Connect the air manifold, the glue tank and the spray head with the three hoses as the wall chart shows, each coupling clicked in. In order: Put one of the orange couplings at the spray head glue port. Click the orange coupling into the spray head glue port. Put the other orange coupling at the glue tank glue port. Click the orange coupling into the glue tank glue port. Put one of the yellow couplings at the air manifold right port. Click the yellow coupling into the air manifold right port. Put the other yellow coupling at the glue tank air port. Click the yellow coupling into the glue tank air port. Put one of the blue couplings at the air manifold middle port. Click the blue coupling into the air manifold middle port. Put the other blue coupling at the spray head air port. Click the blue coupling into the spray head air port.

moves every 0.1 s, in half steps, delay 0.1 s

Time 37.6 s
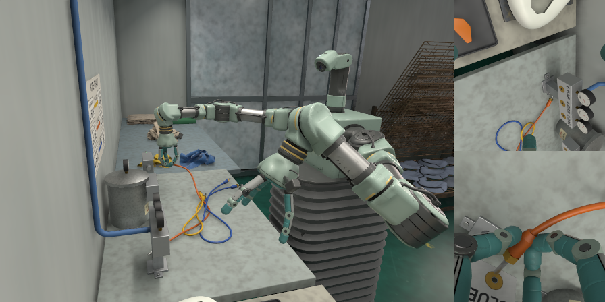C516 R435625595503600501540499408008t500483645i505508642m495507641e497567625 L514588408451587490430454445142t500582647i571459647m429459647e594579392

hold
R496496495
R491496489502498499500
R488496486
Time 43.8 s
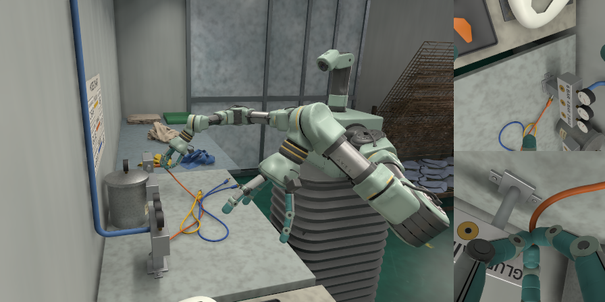C516 R431625593442580484527500404003t500496646i510505646m491508647e516577650 L514588408451586490430454445142t500582647i571459647m429459647e594579392

Rm542473455
hold
R480494496
R487494498
R489496496
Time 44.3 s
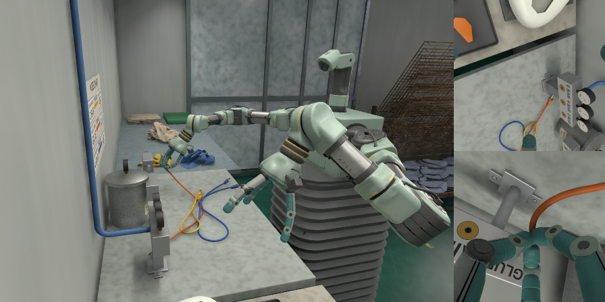C516 R431625593442580484527500404003t500496646i510505646m491508647e516577650 L514588409451586490430454445142t500582647i571459647m429459647e594579392

hold
hold
hold
R495494497
R504494502
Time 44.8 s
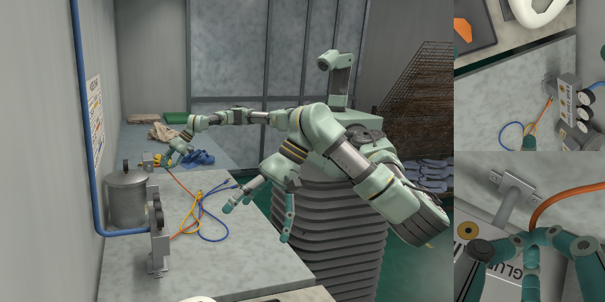C516 R431625593442580484527500404003t500496646i510505646m491508647e516577651 L514588408451587490430454445142t500582647i571459647m429459647e594579392

R511496504
R512496505
R511496504
hold
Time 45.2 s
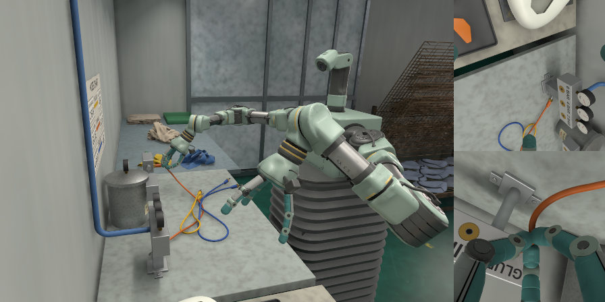C516 R432625594441579484527500404003t500495646i510504646m490508647e518577653 L513588408451587490430454445142t500582647i571459647m429459647e594579392

Rt500529478i466482468m538476463
Rt500528479i468483470m537476465
Rt500530476i465481465m539475460
Rt500531474i464480463m540474458
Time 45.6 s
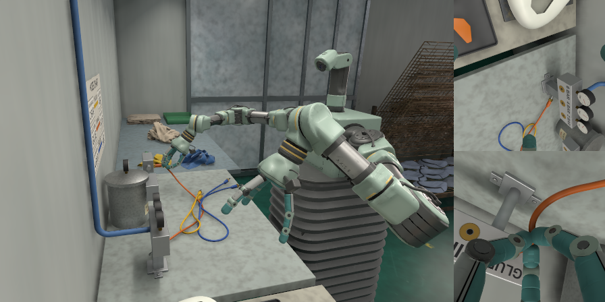C516 R433625594441579484527500404003t500495646i510504646m490508647e518577653 L514588408451587490430454445142t500582647i571459647m429459647e594579392

R503496500t500521483i472485475m531480471
Rt500500495i492497493m509492491
R501496502t500484500i508507500m492503498
R505492503t500482501i511509502m489506500
R516478507t500483502i511510503m487506501
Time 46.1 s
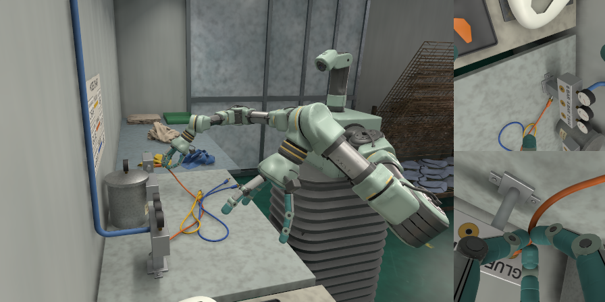C516 R433625594441579483527500404013t500486645i513506644m488508645e518577653 L514588408451587490430454445142t500582647i571459647m429459647e594579392

R531462505t500493501i510507502m492504501e510476512
R544444486504496499500t500499500i504503500m498501500e508474509
R553438460509492498500t500502500i499499500m501499500e490468495
R547454420513486497500e463480466
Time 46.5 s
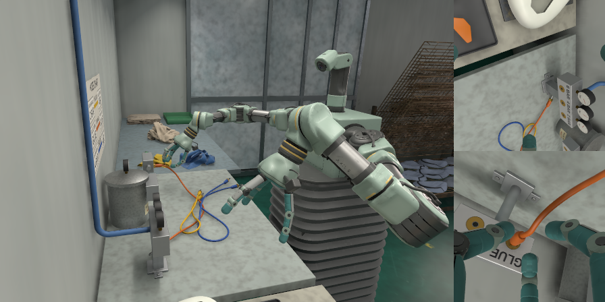C516 R438619593441579484528501404035t500475646i523514647m479513646e520572655 L514588408451587490430454445142t500582647i571459647m429459647e594579392

R537478389516482497500
R526494370517478496500
R522498366519476494500
R522498368518476493500
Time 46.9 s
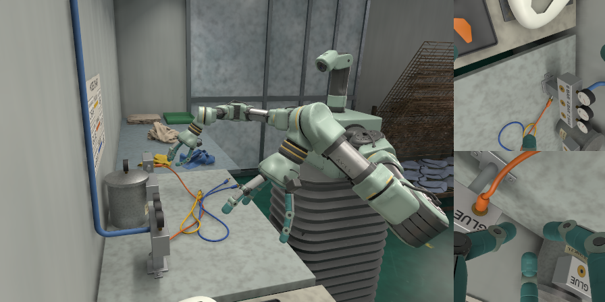C516 R444615574445582485538509408032t500476646i521512647m480512646e509570643 L514588408451587490430454445142t500582647i571459647m429459647e594579392

R522498368516476491500
R522498368515476490500
R522498368515476487500
R522498368514474485500
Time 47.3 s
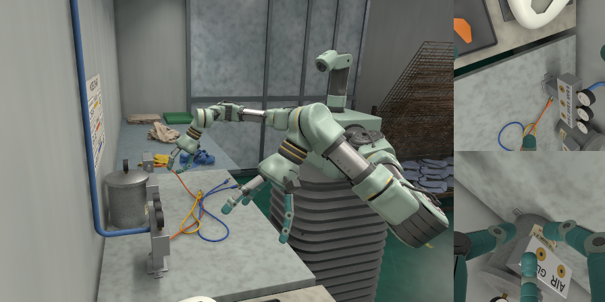C516 R447615551451586486552516416032t500476646i521512647m480512646e497567623 L514588408451587490430454445142t500582647i571459647m429459647e594579392

R522498368511474482500
R522500368512472480500
R520500370510472478500
R520508372512472477500
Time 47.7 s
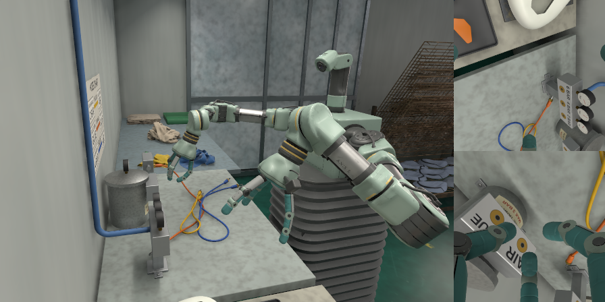C516 R451616527464592487567516427032t500476646i521512647m480512646e490564600 L514588408451587490430454445142t500582647i571459647m429459647e594579392

R520520375513472476500
R518540385515472471500
R515556398518472472500
R512568419518474472500
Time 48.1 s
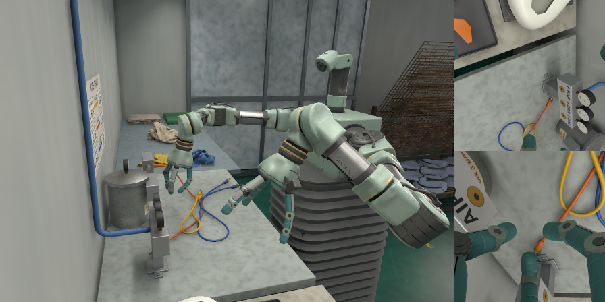C516 R454620505482598490580509441032t500476646i521512647m480512646e490566575 L514588408451587490430454445142t500582647i571459647m429459647e594579392

R509572437516478476500
R507562459512482480500
R505548475510488487500
R504526489506494492500
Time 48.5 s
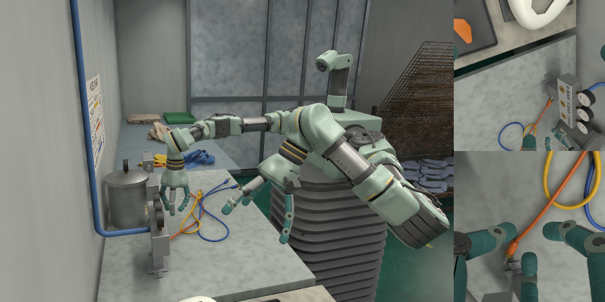C516 R456633494498600498588501453032t500476646i521512647m480512646e494574555 L514588408451587490430454445142t500582647i571459647m429459647e594579392

R502508496503498497500
hold
hold
hold
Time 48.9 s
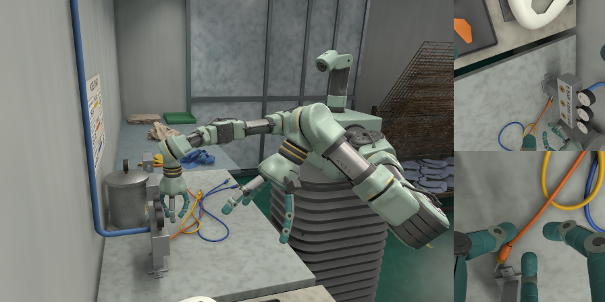C516 R456635493500600500589500455032t500476646i521512647m480512646e496574552 L514588408451587490430454445142t500582647i571459647m429459647e594579392

hold
R504498505
R504498507
hold
hold
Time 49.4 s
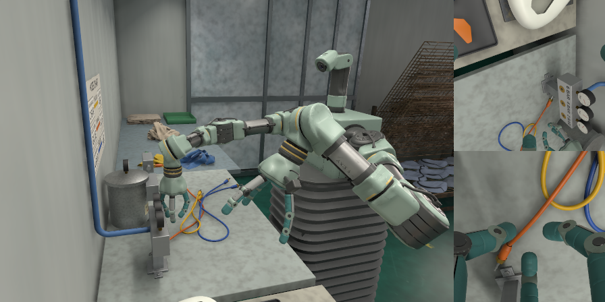C516 R456635493500600500589500455032t500476646i521512647m480512646e495575553 L514588408451587490430454445142t500582647i571459647m429459647e594579392

hold
hold
R512518498500508500500t500502499i496497498m503498499
R519540494498516501500t500511496i485491493m514492494
R522556492498520501500t500504499i495497498m505498498
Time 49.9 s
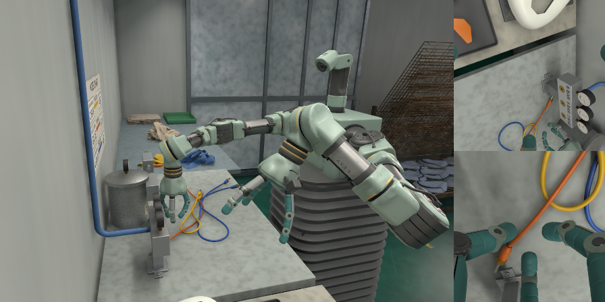C516 R457638493500600500587500451023t500480645i516509645m483509645e495576553 L514588408451587490430454445142t500582647i571459647m429459647e594579392

R518552493498518501500t500511496i486492493m514492493
R512546495t500498501i502501502m498501502
R509540498499506498500t500496503i507504504m493504504
R504536502
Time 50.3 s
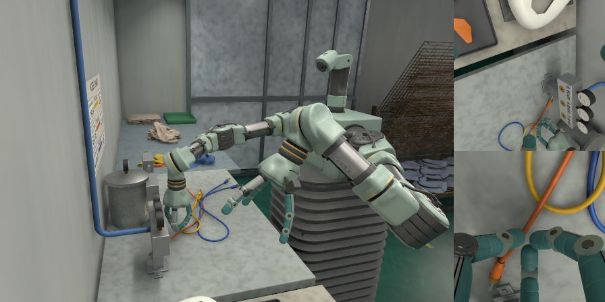C516 R459648491500600500583500444014t500483645i512507644m488507644e496582552 L514588408451587490430454445142t500582647i571459647m429459647e594579392

R504532505
R503520503t500499500m498501501
hold
R503498503
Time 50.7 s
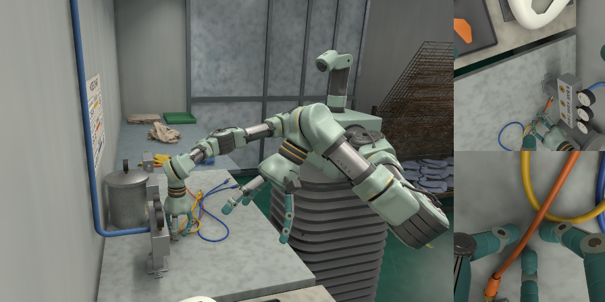C516 R460652491500600500583500444024t500480646i518510646m482510647e497585551 L514588408451587490430454445142t500582647i571459647m429459647e594579392

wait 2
Rt500504500i497498500m504498500
Ri496498500
Rt500505500i496498500m505498500
Rt500505500i496498500m505498500
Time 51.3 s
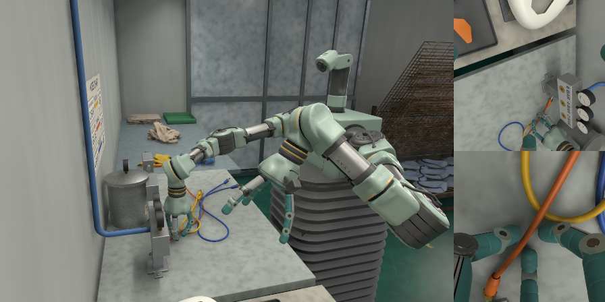C516 R460652491500600500583500444018t500483646i515509647m485508647e497585551 L514588408451587490430454445142t500582647i571459647m429459647e594579392

Rt500505500i496498500m504497500
Rt500505500i496498500m504497500
Rt500505500i495497500m505497500
Rt500506499i495497499m506496499
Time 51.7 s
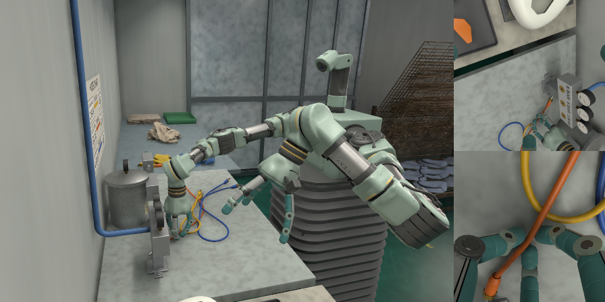C516 R460652491500600499583500444012t500487647i512507647m488507648e497585551 L514588408451587490430454445142t500582647i571459647m429459647e594579392

Rt500507499i494496499m502499499
Rt500502499i495497499
Rt500508495i490494494m511493494
Rt500514492i483490489m519488489
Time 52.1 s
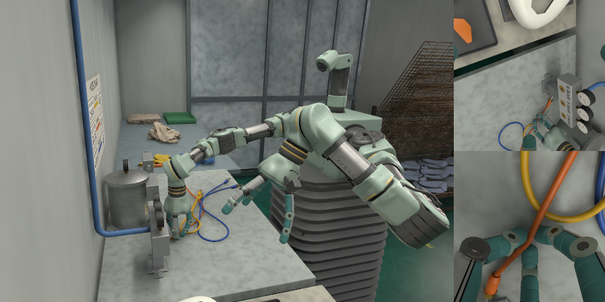C516 R460652491500600499583499444011t500488648i511507648m488508648e497584551 L514588408451587490430454445142t500582647i571459647m429459647e594579392

Rt500519490i478487485m524485485
hold
hold
R514482507500488500500m521487486
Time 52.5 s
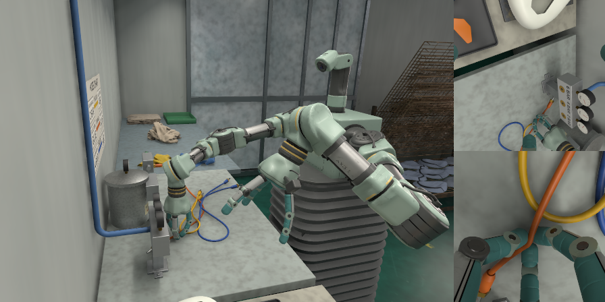C516 R460652491500600500583499444006t500490647i510506647m491506647e497585551 L514588408451587490430454445142t500582647i571459647m429459647e594579392

R526466512500476500500
R534454515498464501500
R534454515498460501500e483474530
R532464510500456500500
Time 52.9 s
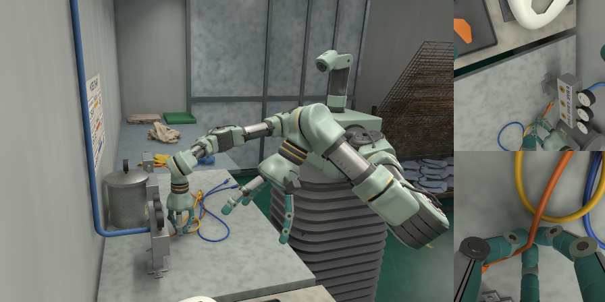C516 R463647493500600499590500456006t500491647i510506647m491506647e494582558 L514588408451587490430454445142t500582647i571459647m429459647e594579392

R527472504500456500500
R521484500500456500500
R516488497500458500500
R513492497502458499500
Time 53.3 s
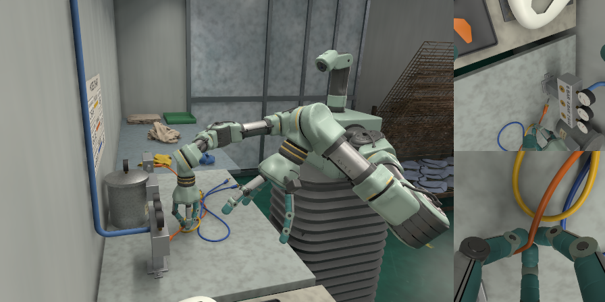C516 R468643493500600499598500482006t500491647i510506647m491506647e493580560 L514588408451587490430454445142t500582647i571459647m429459647e594579392

R515492495500458500500
R516492497500456500500
R516492497500456500500
R513492497500456500500
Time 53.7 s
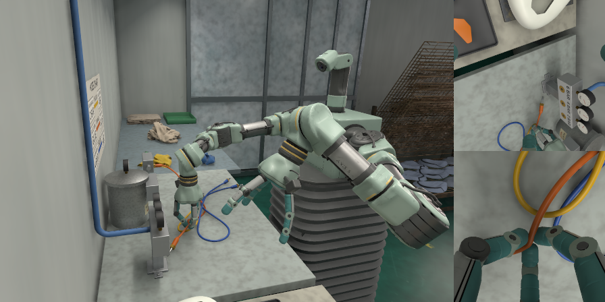C516 R470642492500600500600500508006t500491647i510506647m491506647e494581559 L514588408451587490430454445142t500582647i571459647m429459647e594579392

R515494495500458500500
R515498495500458500500
R517502496500458500500
R517508496500458500500
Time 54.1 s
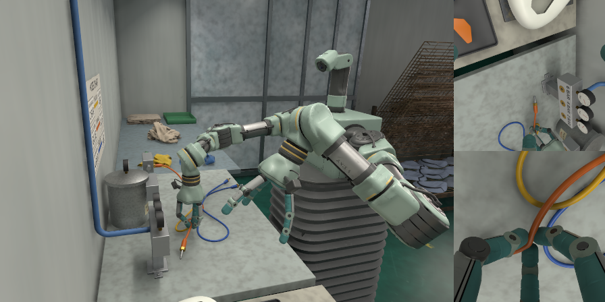C516 R472642491500600500594500533006t500491647i510506647m491506647e494582558 L514588408451587490430454445142t500582647i571459647m429459647e594579392

R516512497498460501500
R516516497498464501500
R516516497500466500500
R517520496500466500500
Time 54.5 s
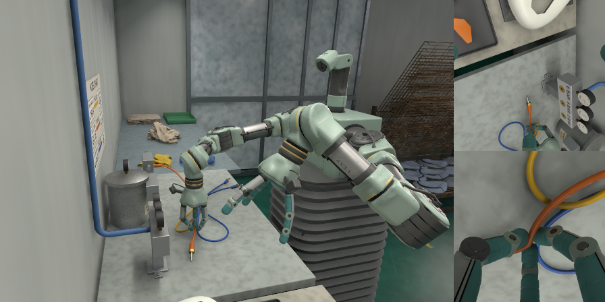C516 R474644490500600500585500553006t500491647i510506647m491506647e495585558 L514588408451587490430454445142t500582647i571459647m429459647e594579392

R517524496500466500500
R516524497500468500500
R514522498500474500500
R510512499500484500500
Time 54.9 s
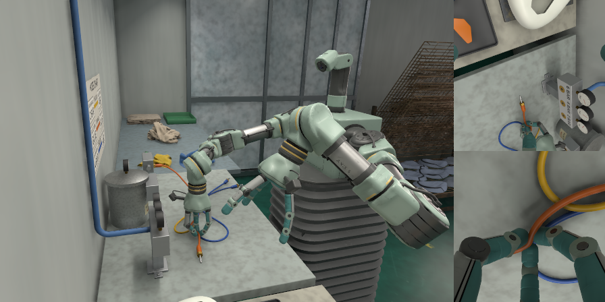C516 R477648489500600500572500569006t500491647i510506647m491506647e496589557 L514588408451587490430454445142t500582647i571459647m429459647e594579392

hold
hold
hold
hold
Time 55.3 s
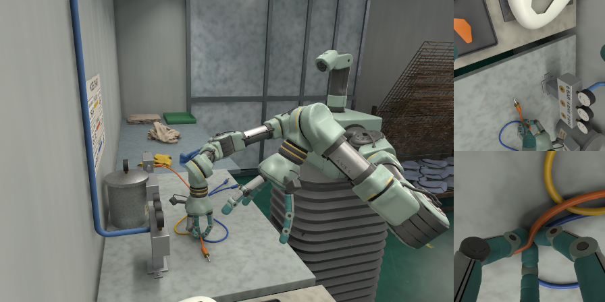C516 R478650488500600500567500574006t500491647i510506647m491506647e496591557 L514588408451587490430454445142t500582647i571459647m429459647e594579392

Rt500516491
Rt500508494i486492491m513492491
Rt500492498i503501497m496501497
Rt500479500i516509500m483509500
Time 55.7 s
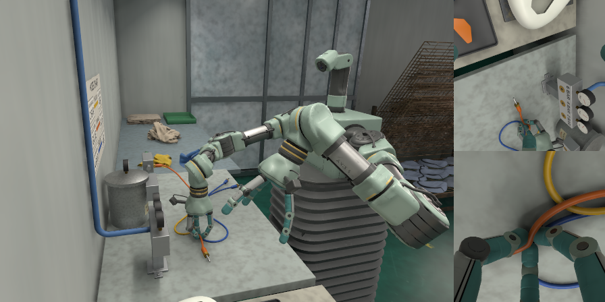C516 R478650488500600500567500574006t500490646i510506647m491506647e496591557 L514588408451587490430454445142t500582647i571459647m429459647e594579392

Rt500478500i519511500m480511500
Rt500483501i517510501
Rt500494500i508504500m493504500
Ri502501500
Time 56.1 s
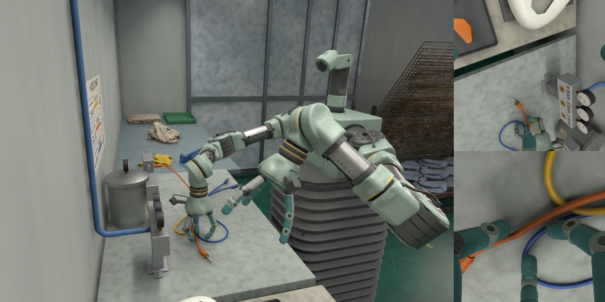C516 R478650488500600500567500574048t500467646i528516646m473515646e496591557 L514588408451587490430454445142t500582647i571459647m429459647e594579392

Rt500501500
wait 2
R503480495t500505500i494497500m504498500
R505460485500504500500i492495500
R509432471498508501500t500505500i496498500
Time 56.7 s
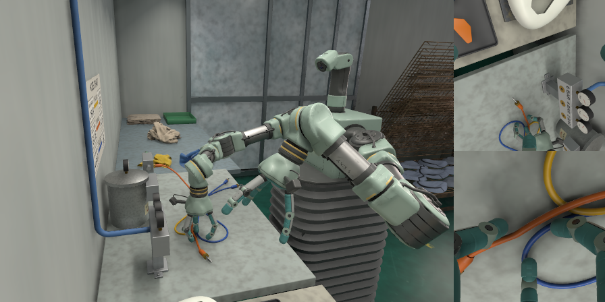C516 R478649488500600500567500574045t500470646i526515646m474515646e496589555 L514588408451587490430454445142t500582647i571459647m429459647e594579392

R514414464498510501500t500504500i496498500m504498500
R516400457498512501500t500504500
R517398452500514500500t500503500m504498500
R519418439500518500500t500503499i496497499m504498499
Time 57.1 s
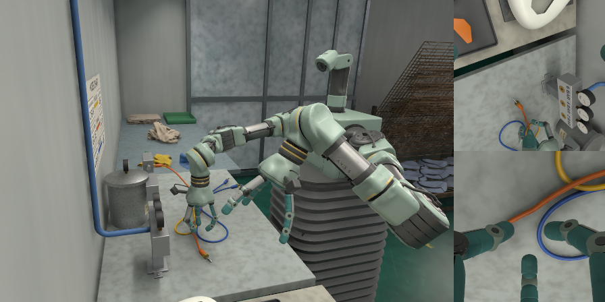C516 R479637482500600500571500570035t500475646i521513646m477513646e497581551 L514588408451587490430454445142t500582647i571459647m429459647e594579392

R523448428500522500500t500501500i500499500m501499500
R522498434500520500500t500504499i495497498m505497498
R517538449500516500500t500499501i501500501m499501501
R511554470498510501500t500499501i501501501m499501501
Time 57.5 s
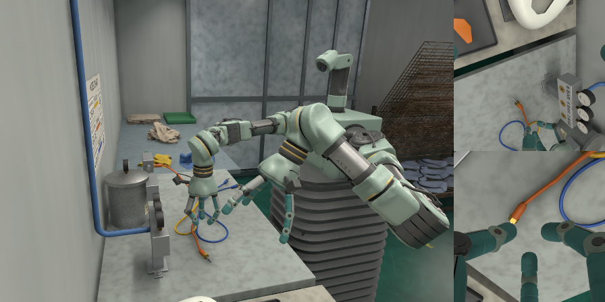C516 R483628469500600500580500560027t500478646i518510645m481511645e504574535 L514588408451587490430454445142t500582647i571459647m429459647e594579392

R507546484497508500500
R503524495
R504510502
R503500503
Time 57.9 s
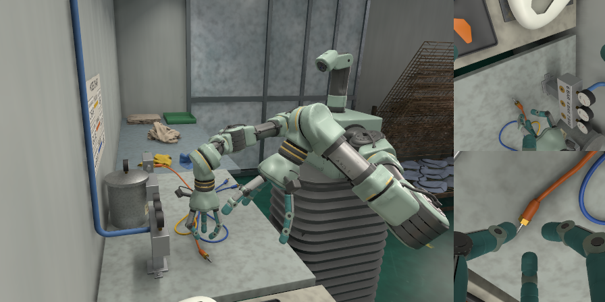C516 R484635465500600499582500557031t500476647i520511647m480512647e506578533 L514588408451587490430454445142t500582647i571459647m429459647e594579392

hold
hold
R502516509501500502500
R500536513
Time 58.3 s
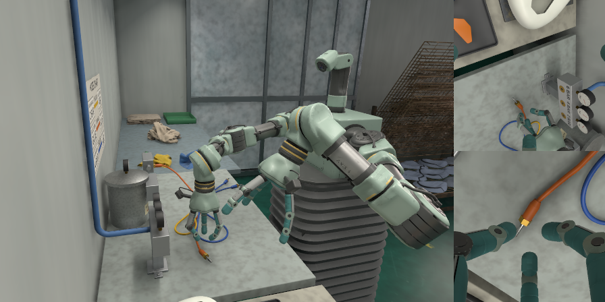C516 R484636465500600499582500557031t500476647i520511647m480512647e506578533 L514588408451587490430454445142t500582647i571459647m429459647e594579392

R501556517
R500560516500502500500
R502554514
R501544510
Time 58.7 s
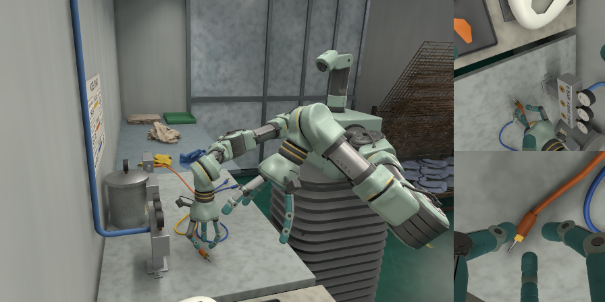C516 R483647467500600500583500556031t500476647i520511647m480512647e506585535 L514588408451587490430454445142t500582647i571459647m429459647e594579392

R502534506
R503526503
R503516503
hold
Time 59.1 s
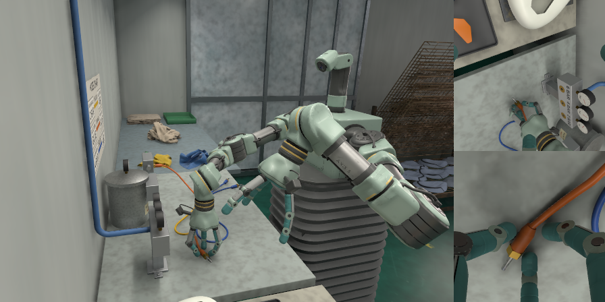C516 R483652468500600500583500556031t500477647i520512647m480512647e507588535 L514588408451587490430454445142t500582647i571459647m429459647e594579392

hold
Rt500505500i496498500m503498500
Ri496497500m504497500
Rt500506500i496497500
Rt500506500i496497500m504497500
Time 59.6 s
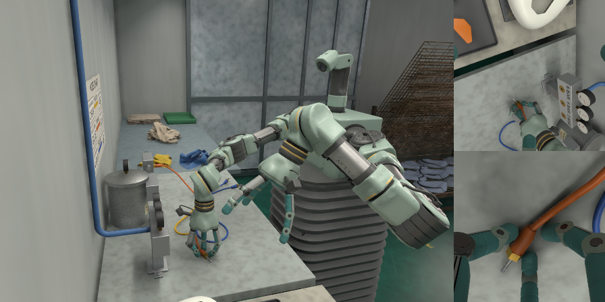C516 R483652468500600500583500556025t500480647i517510647m482511647e507588535 L514588408451587490430454445142t500582647i571459647m429459647e594579392

R504500505t500501500i495497500m500499500
Rt500500499i495497500
Rt500503499i498499499m502499499
Rt500518492i482490489m519489490
